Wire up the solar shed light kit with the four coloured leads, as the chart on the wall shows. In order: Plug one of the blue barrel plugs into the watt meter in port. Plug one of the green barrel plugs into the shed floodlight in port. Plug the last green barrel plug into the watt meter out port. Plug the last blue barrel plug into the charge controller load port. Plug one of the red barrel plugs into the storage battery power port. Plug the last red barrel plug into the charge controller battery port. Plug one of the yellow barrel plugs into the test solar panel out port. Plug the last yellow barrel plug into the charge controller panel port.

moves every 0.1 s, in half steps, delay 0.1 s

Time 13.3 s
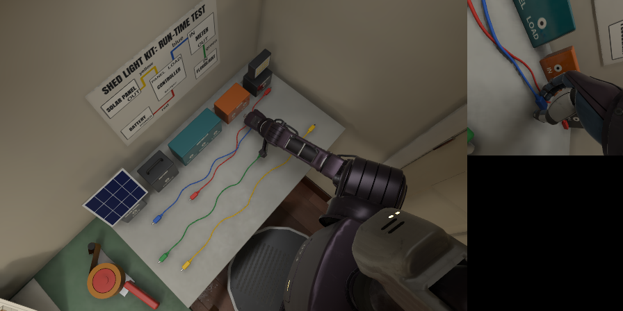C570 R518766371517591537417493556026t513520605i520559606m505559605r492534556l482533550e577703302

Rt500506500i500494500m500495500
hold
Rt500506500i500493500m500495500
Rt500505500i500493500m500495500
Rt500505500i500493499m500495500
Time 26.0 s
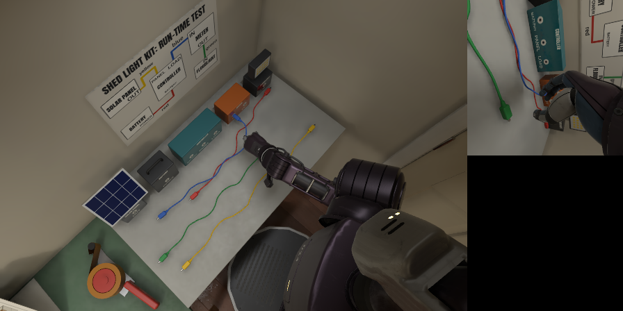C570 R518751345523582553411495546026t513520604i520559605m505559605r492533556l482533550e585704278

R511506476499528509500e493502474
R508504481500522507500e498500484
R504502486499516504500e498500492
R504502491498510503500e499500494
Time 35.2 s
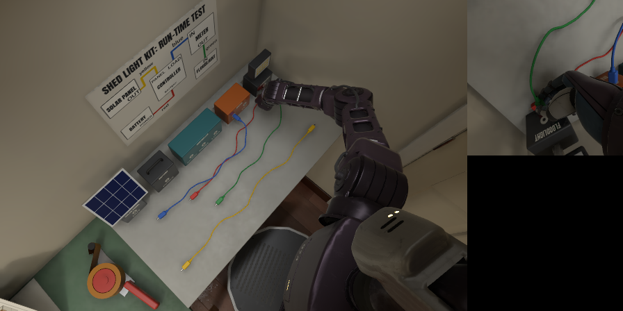C570 R533759399518554582461581456008t512528604i520550605m506550606r492535547l482535543e572676340

R498498513
R496498507
R492498504
R492498504
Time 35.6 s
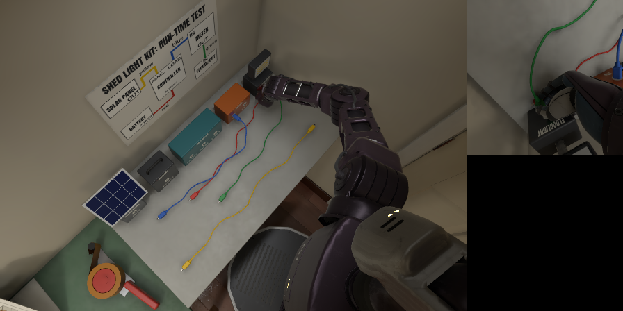C570 R533759402517555582462581454008t512528604i520550605m505549606r492536547l482535543e570677340

R492500504
R492498504
R493498503
hold
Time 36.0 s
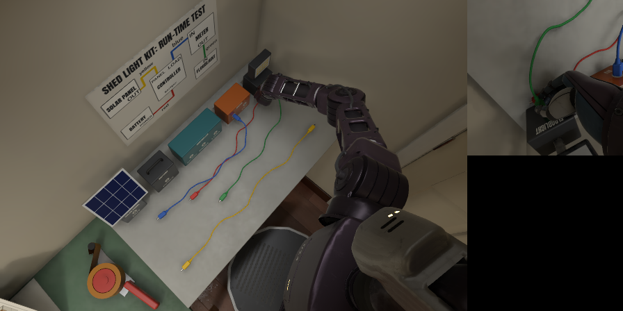C570 R531759403517554582462581454008t513528604i520550605m505549606r492536547l482535543e568677340

hold
hold
R495498504503494502500t502524490i498488495m499487494
R494496506507490504500t502525489i498487494m499486493
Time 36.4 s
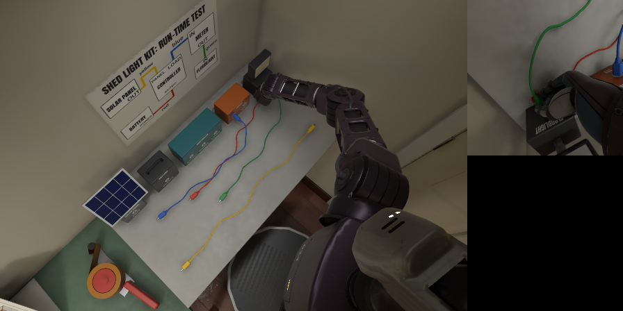C570 R531759403517554582462581454008t513528604i520550605m505549606r492536547l482535543e567677340

R491496506506488506500t502525489
R490496508506488506500
R489496509507488507500i497488495
R488496511507490507500
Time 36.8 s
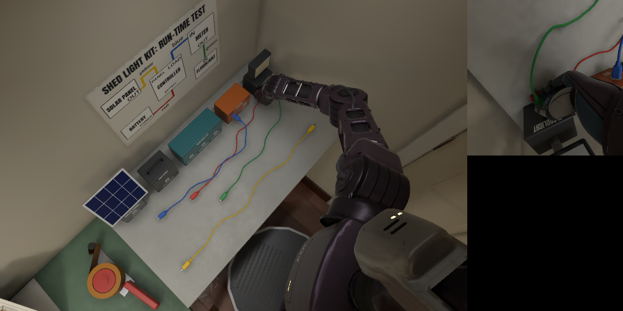C570 R531759404509552585463581454008t514529604i521550605m506549606r492536547l482535543e569677340

R487496513
R487496513503496502500
hold
hold
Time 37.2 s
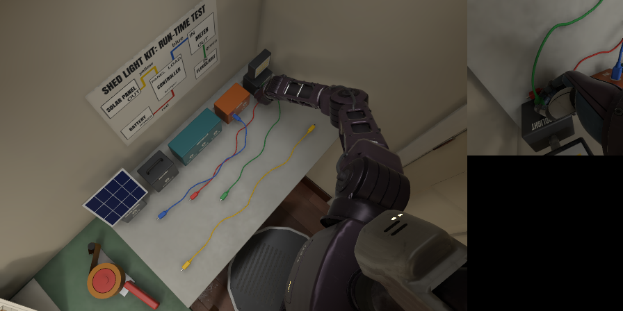C570 R530759405505550586463581455008t515529604i519550605m507549606r492536547l482535543e569677340

R489496509
hold
Rt499524489
hold
R489496509
R491496506
R494498501t498524490
R499498497
R501498496
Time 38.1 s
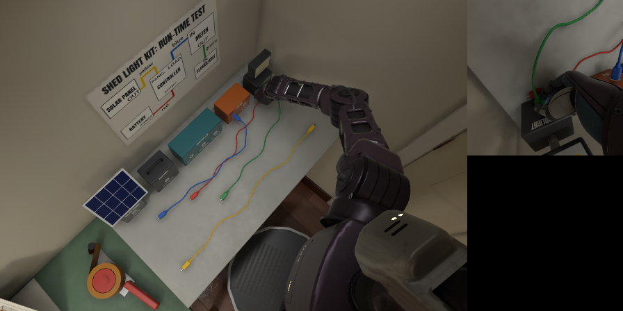C570 R530759405504550586463581455008t515529604i519550605m507550606r492536547l482535543e570677340

R501498496t499513496i500494498m499492497
Rt501500500i501500500m501500500
Rt501498500i500502500m500502500
Rt501497499i500504500m500504499
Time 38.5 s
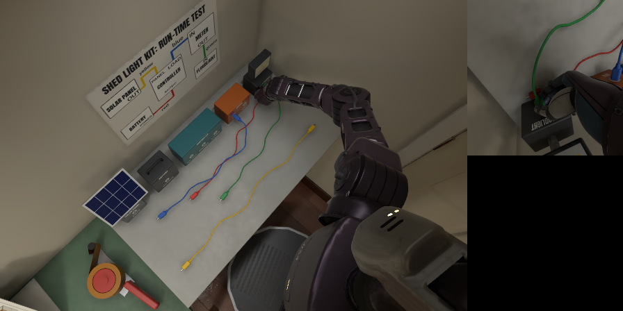C570 R530759404504550587463581455010t514528605i520550605m507550606r492536547l482535543e571677340

Rt499495499i500507500m500508499r500499501l500500501
Ri500505500m499506499r500498505l501498502
Rt498497500i500502500m499503500r500499504l500498504
Rm499500500r500498504l500499503
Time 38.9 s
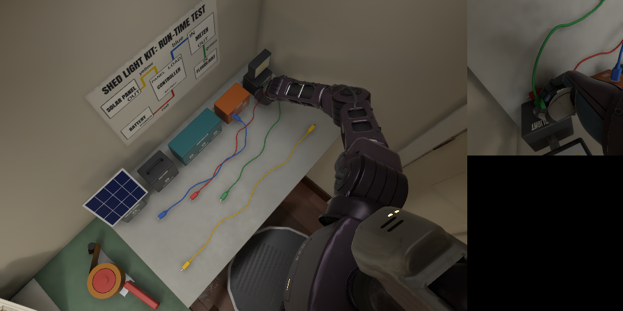C570 R530759404504550587463581455021t514523604i520557605m507557605r492535548l482534544e571677340

Rr500499504
Rr500500504l500500503
hold
hold
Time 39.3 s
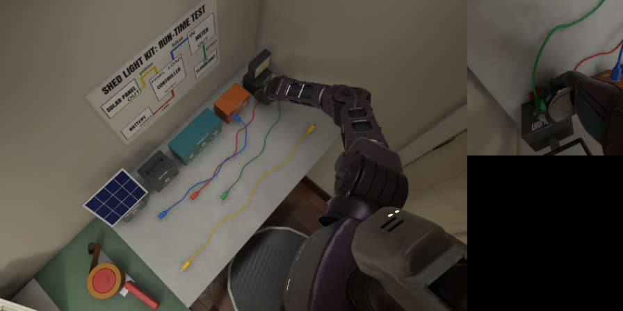C570 R530759404504550587463581455023t513521604i520557605m506557605r492534554l482533547e571677340

R501488488498504506500l500500501
R501478477499508512500
R500470464498514518500
R497470455493518522500t499498500i500502500m500502500
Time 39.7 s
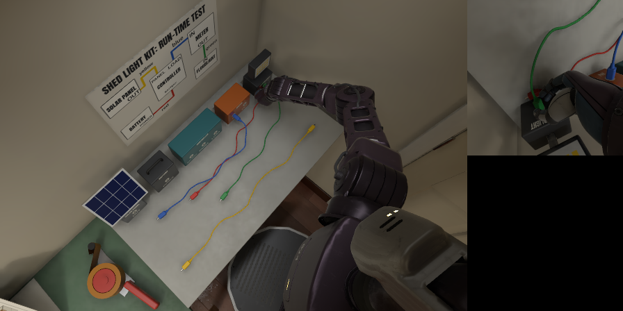C570 R530757402504550586459580456023t513521604i520557605m506557605r492534555l482533549e574675340

R487474451486522524500
R482482452482524524500
R478486454477524523500
R478488454477524523500
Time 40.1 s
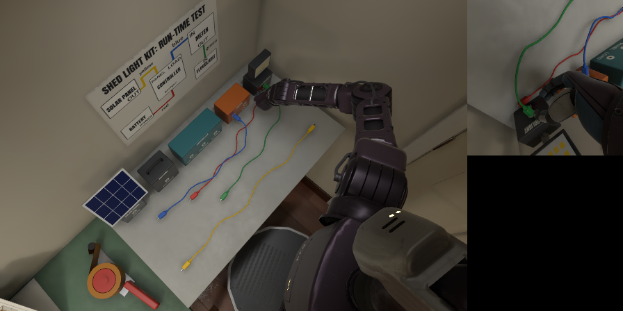C570 R528752393508558581441568457026t512520604i520558605m506559605r492534555l482533549e582671340

R478490454477524523500
R478490454477526523500
R478490454476526522500
R478490454476524522500e516508487
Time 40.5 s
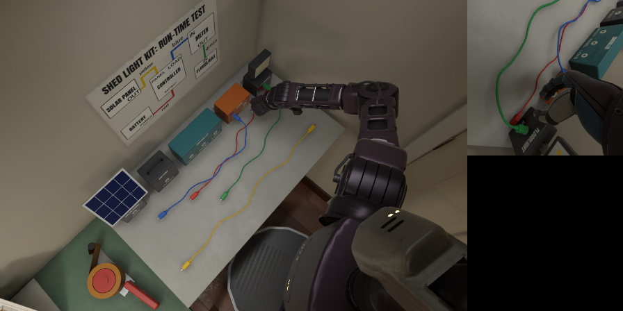C570 R524751384510571569424551459026t512520604i520559605m506559605r492534555l482533549e585670339

R478492454477524523500e516512484
R479492452477524523500
R479492452477526521500
R480494451475526519500
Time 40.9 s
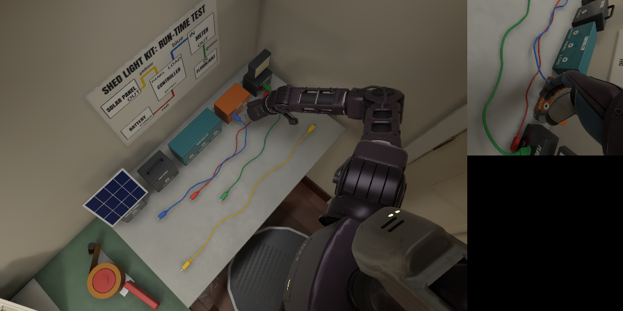C570 R520749375509583555411531467026t512520604i520559605m506559605r492534555l482533549e588672336

R480496451475526519500
R478496450475526519500
R478496450475524519500
R479498448473524518500
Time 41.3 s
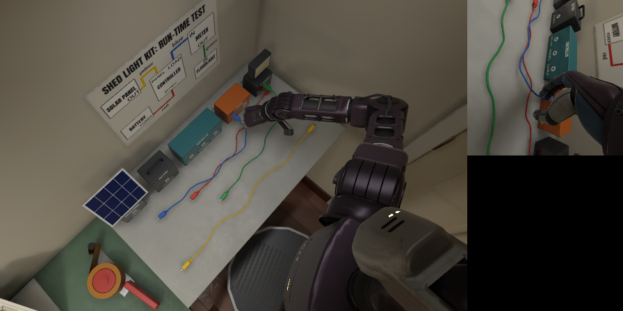C570 R516749365505592538403514480026t512520604i520559605m506559605r492534555l482533549e591676332

R481500446473526516500
R479500445473526516500
R479500445473526516500
R481502446474526514500
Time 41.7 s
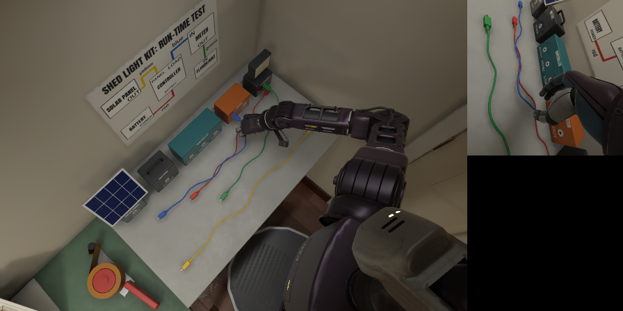C570 R512749354499598520400500497026t512520604i520559605m506559605r492534555l482533549e593681325

R481504442472526513500
R481506442472524513500
R479506441471524514500e501536448
R480506443471526514500e499536444
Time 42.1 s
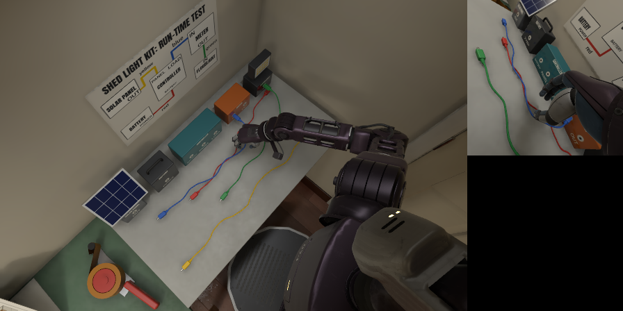C570 R508749342492600502402492515026t512520604i520559605m506559605r492534555l482533549e594688317

R481506442471526512500e497534443
R481506442471524512500e497530443
R481506442472524513500e497528440
R481506442471526514500
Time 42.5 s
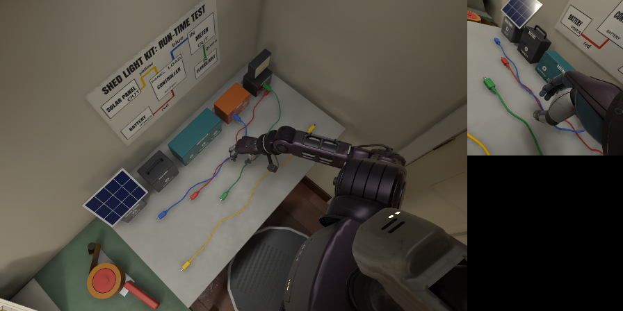C570 R504751330482597484407488534026t512520604i520559605m506559605r492534555l482533549e593695305

R483506443474526514500
R483508446475524512500
R485506454479520510500
R488504461482516509500
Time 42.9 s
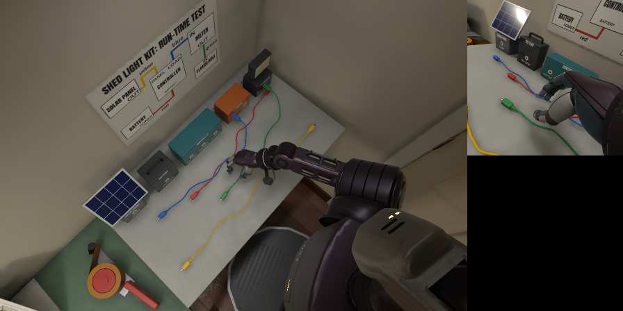C570 R500752319469590471415487552026t512520604i520559605m506559605r492534555l482533549e592700292

R491504470486512507500
R493504478489510505500
R494502487
hold
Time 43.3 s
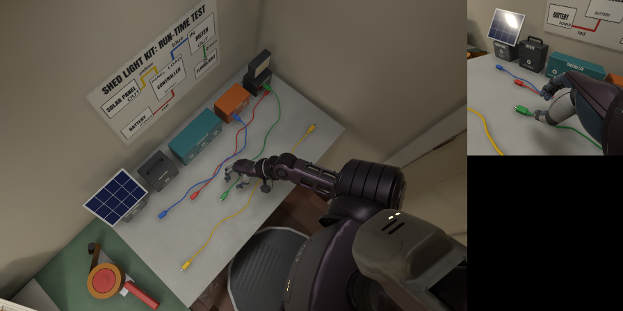C570 R498752312461585465422489561026t512520604i520559605m506559605r492534555l482533549e591701285

R498500499500500500500
hold
hold
R491508492503502495500
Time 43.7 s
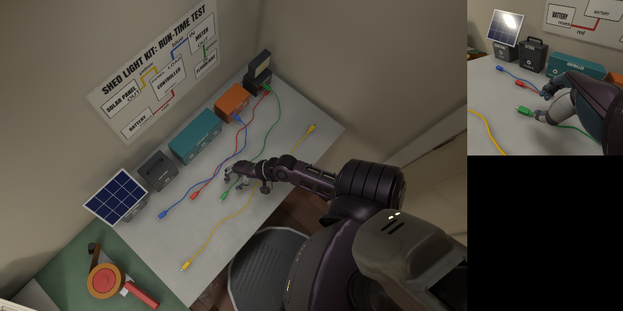C570 R498752312460585465422489562026t512520604i520559605m506559605r492534555l482533549e591702284

R484516484507502490500e478510478
R476528479511502488500e469514475
R472536477513502484500e464516474
R472540477512504486500e465516477
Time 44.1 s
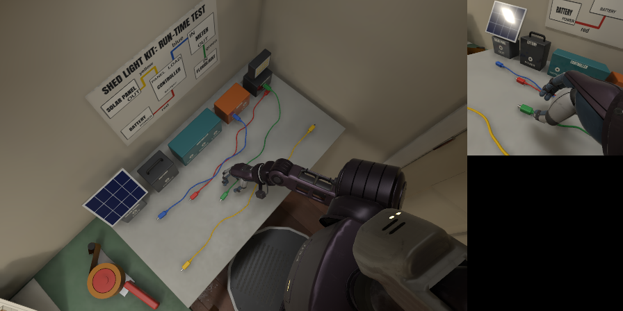C570 R496755310464588468422491562026t512520604i520559605m506559605r492534555l482533549e588703280

R477538480509504489500e472512488
R486536486506502494500e481506499
R491530492e488504507
R498520496501500498500e495502511
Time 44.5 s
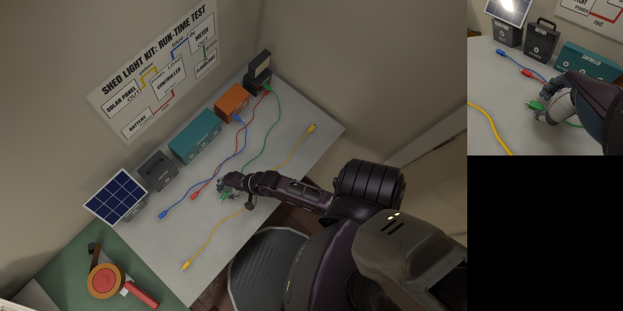C570 R492763306470592475423493564026t512520604i520559605m506559605r492534555l482533549e582706277

R498512499e499500512
hold
hold
hold
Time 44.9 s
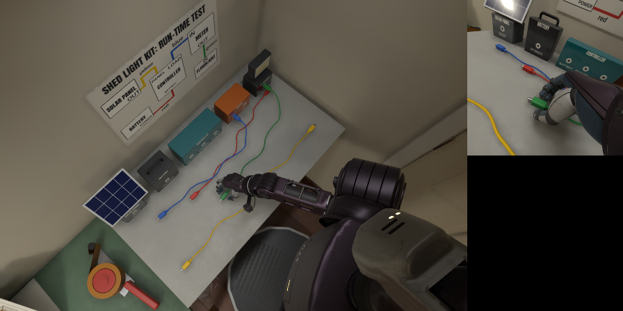C570 R491766306471592475423493563026t512520604i520559605m506559605r492534555l482533549e581706279

Rt500504500i500496500m500495500
hold
Rt500504500i500496500m500495500
Rt500503500i500496500m500495500
Rt500503500i500496500m500495500
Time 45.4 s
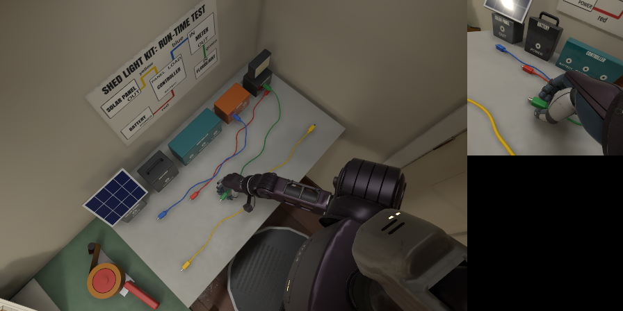C570 R491766306471592475423493563019t512523604i520555605m506555605r492534555l482533549e581706279

Rt500503500i500496500m499495500
Rt500503500i500496500m499494500
Rt500499500i500495500m500494500
Rt500503500i500499500m500498499
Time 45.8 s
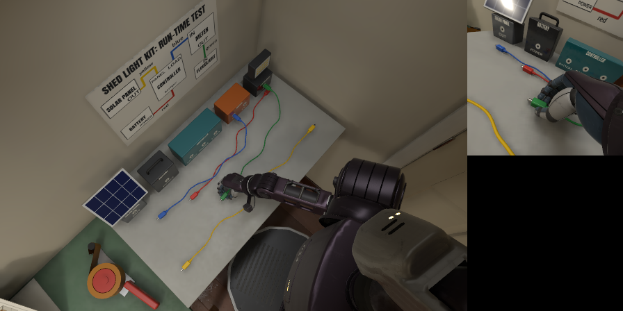C570 R491766306471592475423492563012t512525604i520550605m505550606r492534555l482533549e581706279

R499504497t501512497i499497498m500496497r500500499l501500499
Rt502520493i498494497m499493496r500500497l501500498
Rt502521492i498492496m499491495
Ri499490496m499489495l500500498
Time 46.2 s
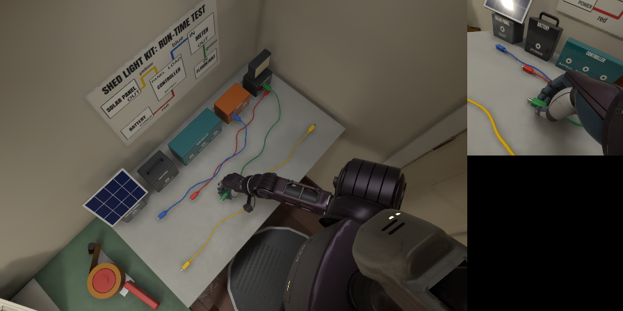C570 R491766306471592475423493563009t513527604i520550605m506549605r492534554l482533549e581706279

Rr500500498l500500498
Rr499500498
Ri498490497r499500498l500501498
hold
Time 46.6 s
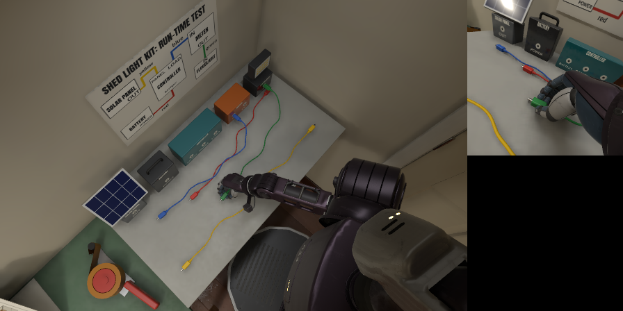C570 R491766306471592475423493563009t513528604i521549605m506549605r492534551l482533546e581706279

R498500499r500501498l500501498
R498494499498502499500
R498484499495506497500e504500501
R498464499491512496500t501513496i498494498m499493497r500501498l500501499e507498500
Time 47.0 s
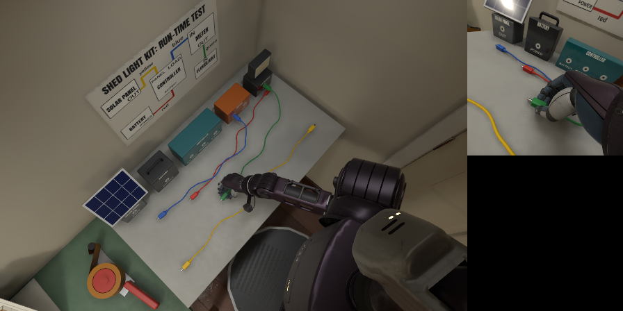C570 R491766306471592475423493564008t513528604i520549605m506549605r491535549l482534544e581706279

R501450503489516495500e510496499
R506442513484524494500e511496505
R511446527482532495500r500501499e512494518
R518460545482536498500t502515495i499493497m500492497e518492531
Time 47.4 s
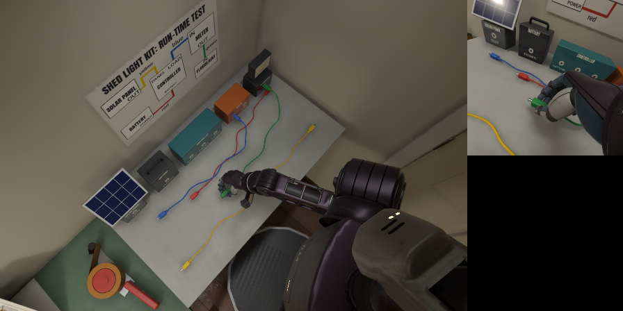C570 R492757307471591471431501572009t512527604i519549605m505549605r492536547l482535543e583705279

R525476560484538499500t502517494i499492497m500491496e517492528
R529490568486538500500t502515495m500492497e511494517
R533494570486538503500t501514495i500494498m499493497
R533496570488538504500
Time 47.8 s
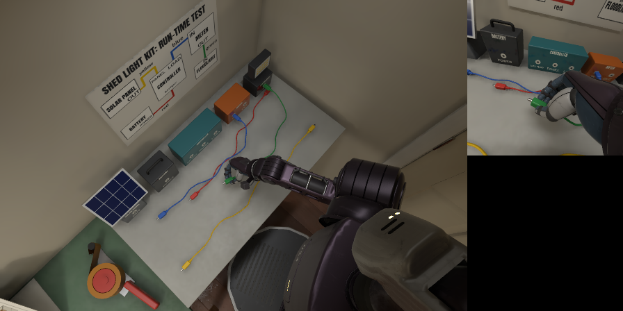C570 R497751318464588469451511587009t513527604i519549605m506549606r492536547l482535543e586704284

R531496569489538502500
R532496572487538501500
R532498572487538501500t501515495i498493498
R532498572486538503500i498494498
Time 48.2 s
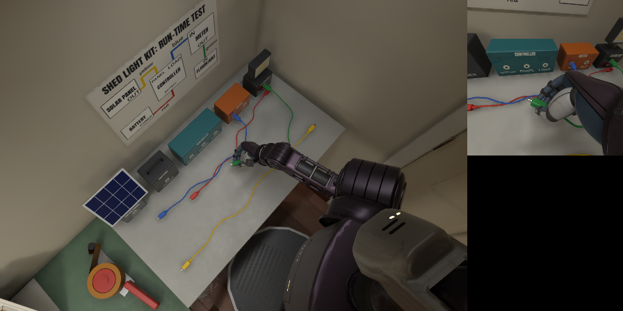C570 R503750332454584472475518595009t512527604i520549605m505549606r492536547l482535543e585704284

R531498569487538501500i499493497
R529498568487538501500t502514495
R529498568486538500500i499494498
R529500568486538500500
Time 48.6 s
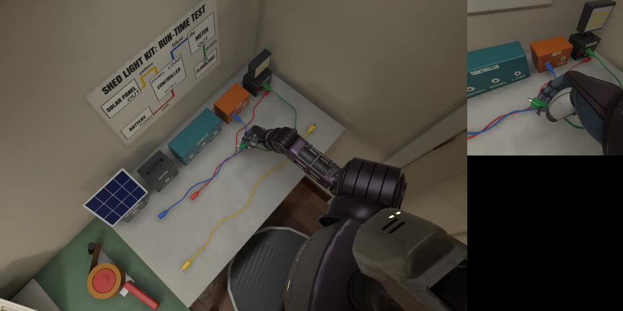C570 R509750346446581477500528596009t512527604i520549605m505549606r492536547l482535543e582705287

R531502566486538500500t501515495i499493498m500492496
R529502565486538500500
R529502565487538498500t501514496
R526504565487538498500t501516495m499492496
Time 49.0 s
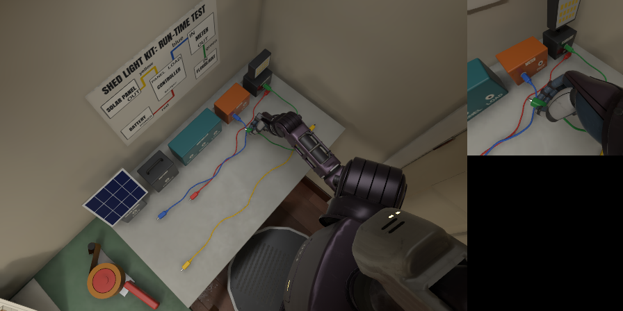C570 R516750360440578483524538589009t513527604i520549605m506549606r492536547l482535543e577706292

R524508562485538497500t501515495
R516514556484534494500t502518494i498493497
R505520547486528493500t502519493i498492497m499491496
R496522538487522491500t502520492i498491496m499490495
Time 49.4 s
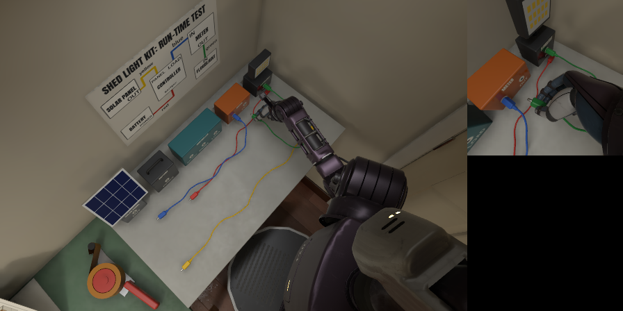C570 R520752373438578490546546576009t513527604i520549605m506549605r492536547l482535543e570706299

R491522528488518492500
R491518518492512494500
R492514509495506497500
R496506502498504496500t501514496i499494498m499493497
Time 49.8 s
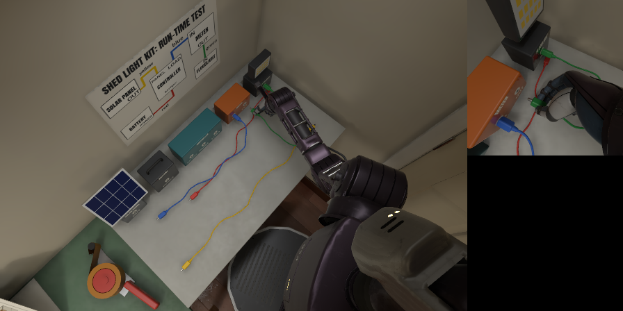C570 R519757380440580491557550565008t513527604i520549605m506549605r492536547l482535543e562704306

R498500499499502497500
R498498499t501514495
hold
hold
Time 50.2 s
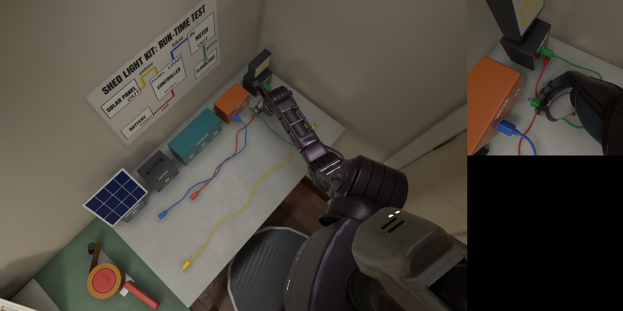C570 R519757380441580491559550564009t513527604i520549605m505549606r492536547l482535543e561704307

R495502504500498500500
R491504511
R488504514500498500500
R488502511
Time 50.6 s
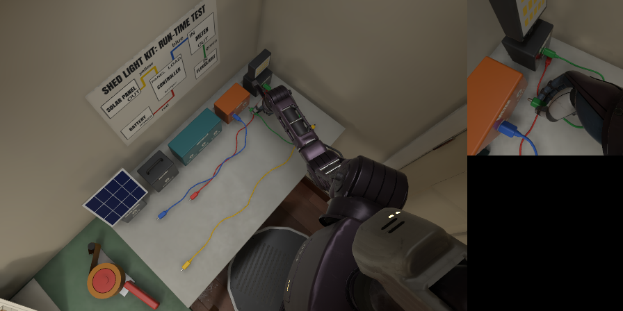C570 R518758381441580491558550564009t513527604i520549605m505549606r492536547l482535543e560704308

R489500509
R491500506
R492498504
R492498504
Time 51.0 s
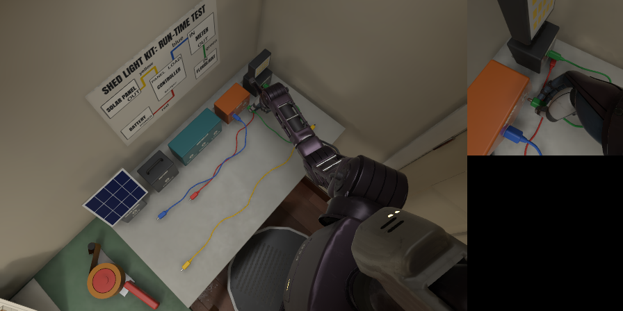C570 R516758384441580490558550564009t513527604i520549605m505549606r492536547l482535543e558703311

R491498506
R491500506
hold
Rt502515495m499492496
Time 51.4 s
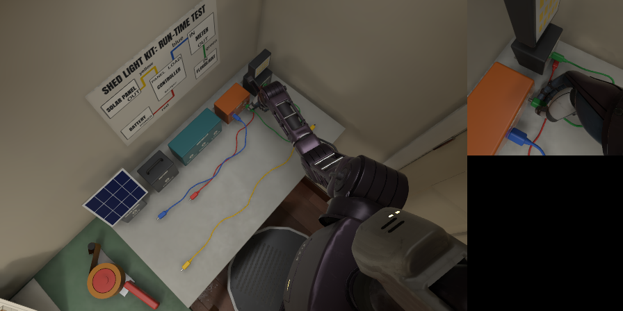C570 R515758385441580490558550564009t512527604i520549605m505549606r492536547l482535543e556702312

Rt503517494i498492498m499491496
Rt503519493i498491497m500490495
Rt503520493m500490495
R494498501t504525489i498488495m499487493
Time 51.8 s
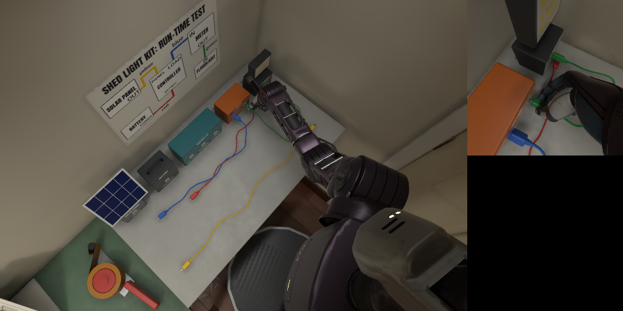C570 R514758385441580490558550564009t512527604i520549605m505549606r492536547l482535543e556702312

R492498502t504526488
R489496502t504528488i498487495m499486493
R488498504
R487498506
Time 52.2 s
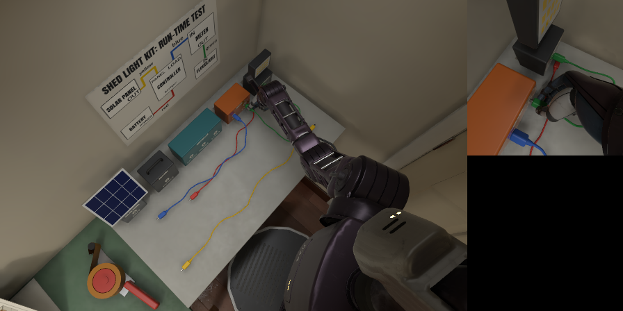C570 R514758385441580490558550564008t511528604i520549605m504548605r492536547l482535543e555702313

R484498506500498500500
R483498508
R481498507
R481498507t507527488i497486494
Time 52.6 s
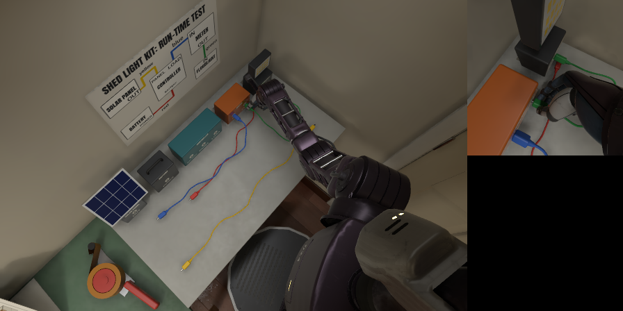C570 R513758386442581490558550564008t510528604i520549605m503549605r492536547l482535543e554701314

hold
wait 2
R488498504
R492498502
R498498499
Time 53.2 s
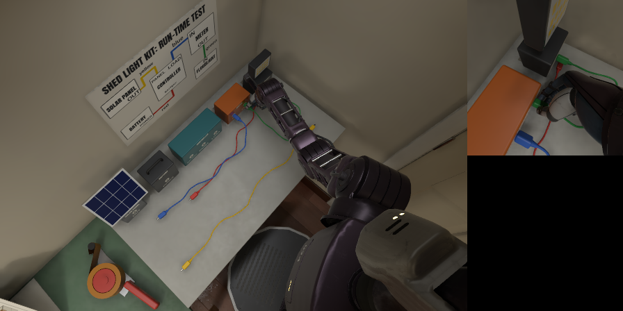C570 R513758387442581489558550564008t510528604i518549605m503549605r492536547l482535543e553701315

R501500496
R501500496t505521492i499489496m501488494
R501498496t501507498i500496499m501496499
Rt499499500i500501500m500501500
